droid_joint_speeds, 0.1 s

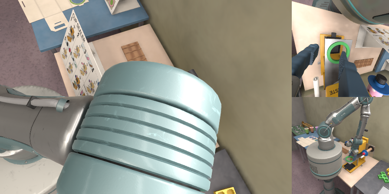R joints 53 46 142 80 18 -111, 247 -156 995, 12 35 -93, 36 86 37, 60. Torso joints 426. Base. Camera 207 -269 1763, 27 26 -93, 80 -59 7

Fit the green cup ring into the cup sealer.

done
